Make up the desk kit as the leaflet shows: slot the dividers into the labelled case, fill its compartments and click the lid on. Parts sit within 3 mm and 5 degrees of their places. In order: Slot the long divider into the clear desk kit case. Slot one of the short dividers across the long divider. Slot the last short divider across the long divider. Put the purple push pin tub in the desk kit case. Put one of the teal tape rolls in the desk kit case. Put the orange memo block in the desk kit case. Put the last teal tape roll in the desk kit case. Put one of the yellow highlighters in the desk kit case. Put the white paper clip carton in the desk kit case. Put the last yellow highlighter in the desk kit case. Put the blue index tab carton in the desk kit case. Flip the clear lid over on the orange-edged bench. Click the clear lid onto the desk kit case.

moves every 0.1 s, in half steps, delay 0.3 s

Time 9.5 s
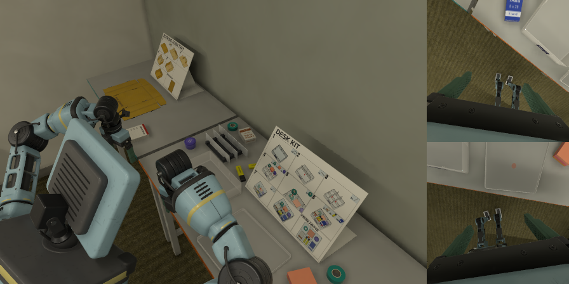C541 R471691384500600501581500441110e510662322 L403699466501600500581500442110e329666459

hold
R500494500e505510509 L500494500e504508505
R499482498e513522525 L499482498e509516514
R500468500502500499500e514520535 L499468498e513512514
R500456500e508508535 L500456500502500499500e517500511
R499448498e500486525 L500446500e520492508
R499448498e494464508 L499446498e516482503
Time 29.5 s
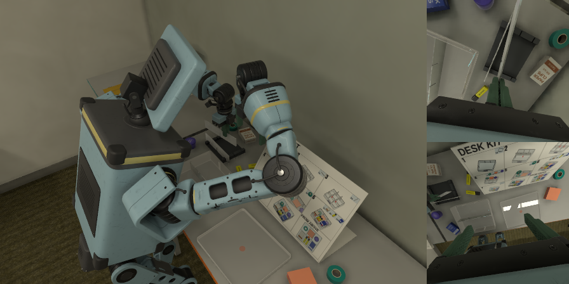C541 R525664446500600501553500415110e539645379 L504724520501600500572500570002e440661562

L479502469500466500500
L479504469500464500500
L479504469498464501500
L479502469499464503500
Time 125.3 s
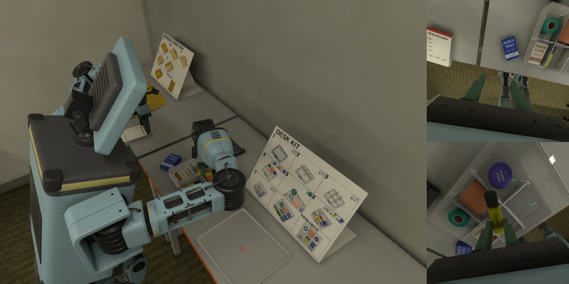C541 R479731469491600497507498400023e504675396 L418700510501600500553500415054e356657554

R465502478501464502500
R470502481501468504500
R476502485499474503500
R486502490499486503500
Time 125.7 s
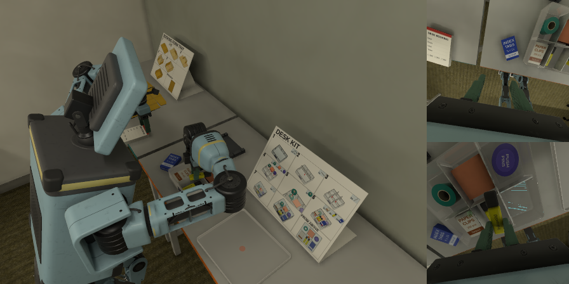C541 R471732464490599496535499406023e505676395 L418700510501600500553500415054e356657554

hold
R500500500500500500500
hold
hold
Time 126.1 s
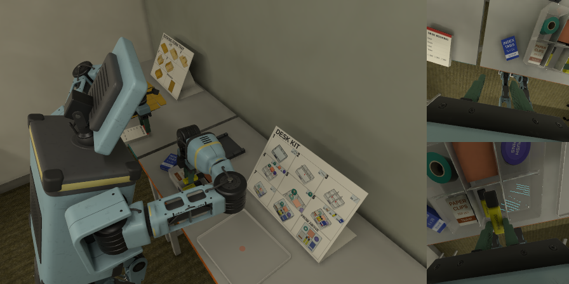C541 R465732461490599494552500415023e505677395 L418700510501600500553500415054e356657554

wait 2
R500514500497500503500
R503528501496500506500
R503532501
R500528500
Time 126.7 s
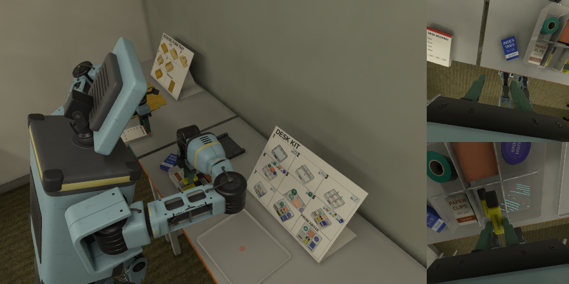C541 R465732461489599493552500415023e505677395 L418700510501600500553500415054e356657554

R500528500
R500528500
R500528500
R500528500
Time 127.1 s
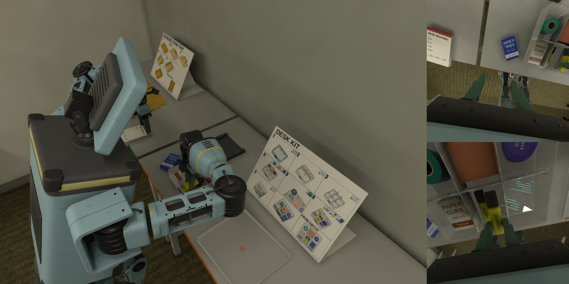C541 R466739461487599492552500415023e504681395 L418700510501600500553500415054e356657554

R500528500
R500526500
R500524500
R500518500
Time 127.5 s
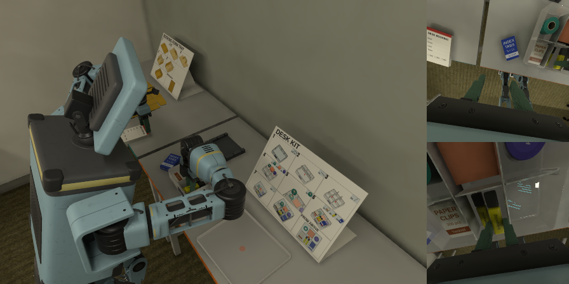C541 R466746461487599492552499415023e504685395 L418700510501600500553500415054e356657554

R501510502
hold
hold
R500500500500500500510
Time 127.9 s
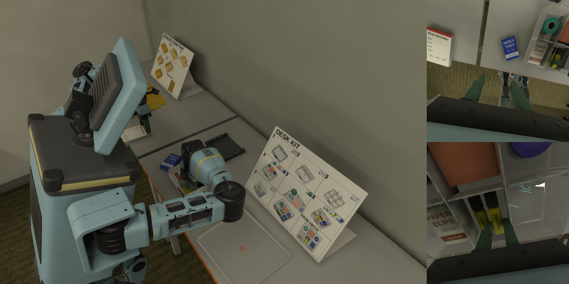C541 R466750461487599492552499415023e504687395 L418700510501600500553500415054e356657554

R500500500500500500505
R500500500500500500487
hold
hold
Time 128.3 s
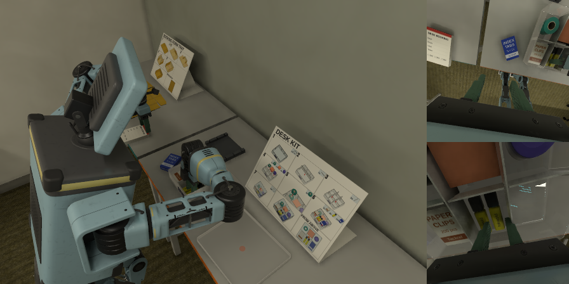C541 R466750461487599492552499415032e503688396 L418700510501600500553500415054e356657554

hold
R500470500 L517520505500488500530
R499440498 L533542510500478500500
R504418492e509450495 L542554511501472502500
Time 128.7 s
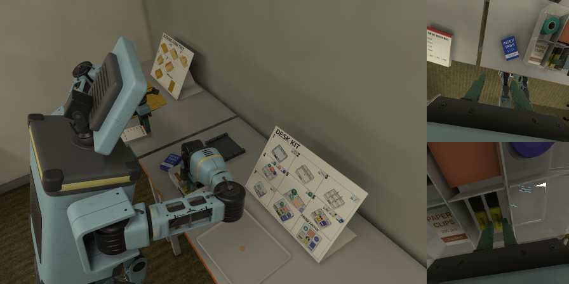C541 R466750461487599492552499415019e503688396 L418700510501600500553500415054e356657554

R507412483498502501500e512444485 L544558512501468502500e537510502
R515420459499514498500e516452461 L546560511500468500500e536510500
R523436437500526494500 L546560511502468499500
R528450422500532494500 L546558509502468499500
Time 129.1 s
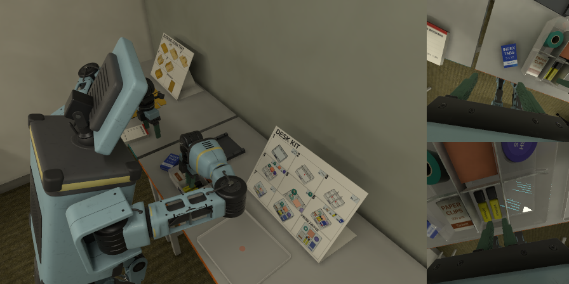C541 R466736460488599492552500415019e505681395 L426710512500600500567500426084e361659554

R528458416500532494500 L544556510499470498500
R529458414500532494500 L537546508499474498500
R529456414500532494500 L526532508502482499500
R529456414500532494500 L514516504502490499500
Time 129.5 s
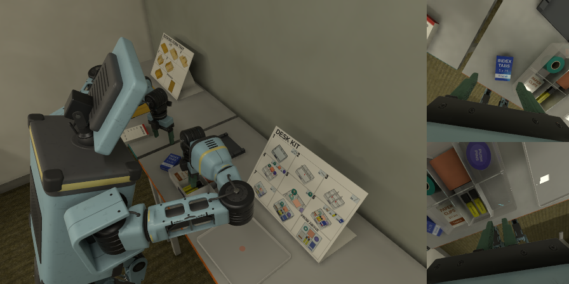C541 R471723446490599495534498406019e509672382 L436723515499600500583501444084e370663555

R529458414500532494500e490472400
R529458414500532494500e482474400 L500500500
R530458415500530494500e476480400
R530460417501530496500
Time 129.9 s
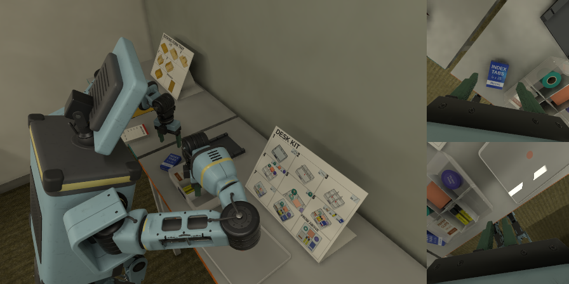C541 R478713426494600498510498401019e510667360 L441729516500600500589500455084e375666554

R528462422499528496500
R521470440499522496500 L500500500
R513480459499516496500
R507490478
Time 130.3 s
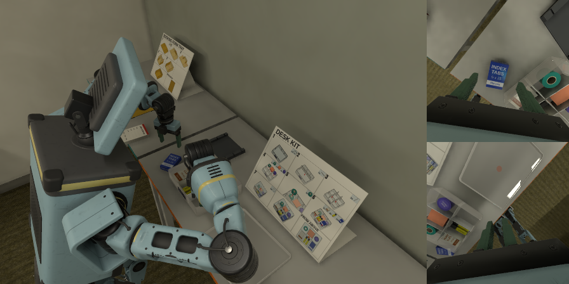C541 R484704408498600500486500401019e505663337 L441729516500600500589500455084e375666554

hold
hold
hold
L500532500
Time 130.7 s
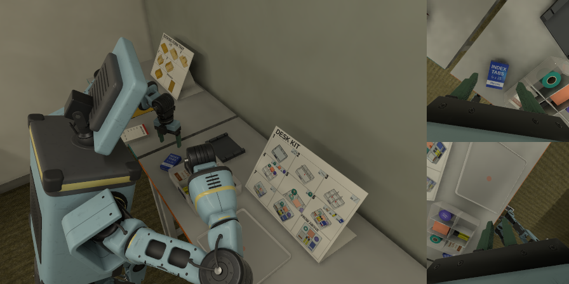C541 R487700400500600500477500403019e500662326 L441729516500600500589500454084e375666554

L502564499e507522502
L502578499e511528500
L502576499e509530501
L500564500e508526499
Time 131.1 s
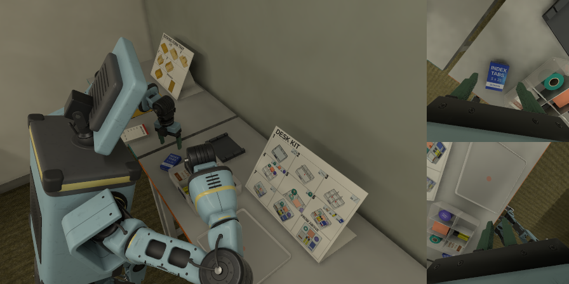C541 R487700400500600499477499403019e500662326 L441734516500600500589500454084e375667554

L500548500
L500524500
R500500500
L500500500
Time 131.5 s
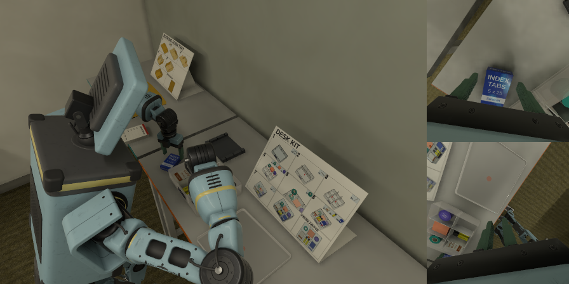C541 R487700400500600499477499403019e500663326 L441749516500600500589500455084e378673554

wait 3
L500500500500500500460
L500500500500500500460
L500500500500500500460
L500500500500500500460
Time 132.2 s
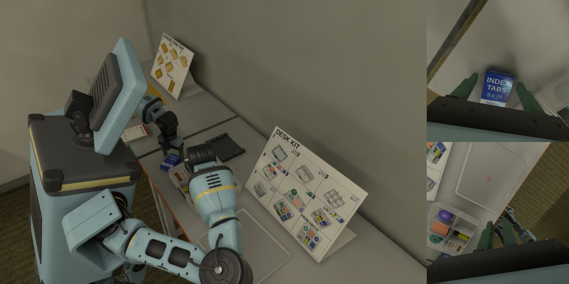C541 R487700400500600499477499403019e500662326 L441751516500600500589500455084e378675554

L500500500500500500460
L500500500500500500490
L500500500500500500490
L500500500500500500490
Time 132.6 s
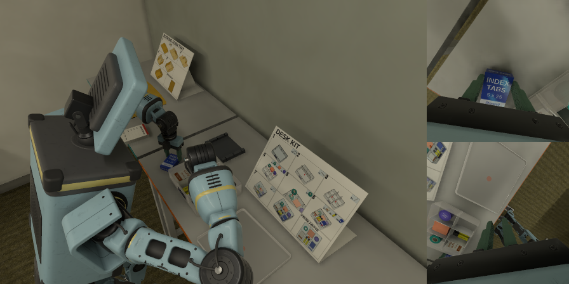C541 R487700400500600499477499403019e500662326 L441751516500600500589500455058e378675554

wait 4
L500468500
L500432500
L503410497
L509406488e503456497
L527428461502508499500e537460489
L546460431503518497500e573472479
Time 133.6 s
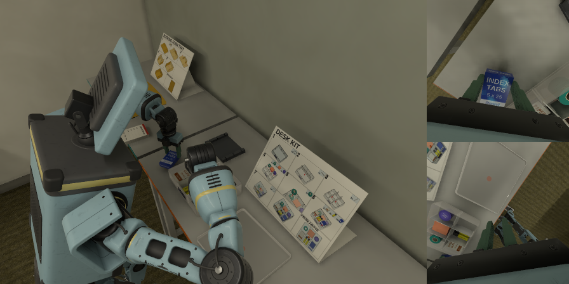C541 R487700400500600499477499403019e500662327 L441744516500600500589500454057e377672554

L558486416505522496500e593486470
L562498411504522494500e597492462
L559506409504522494500e598496453
L560508411504522494500e592500449
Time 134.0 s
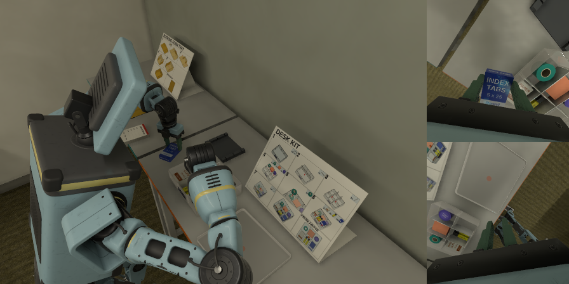C541 R487700400500600499477499403019e500662327 L447728508501600502586500449057e384664552

L560506411504524494500e588500442
L559504409504524494500e583500435
L559506409504522494500e581502427
L560506411504522494500e572504426
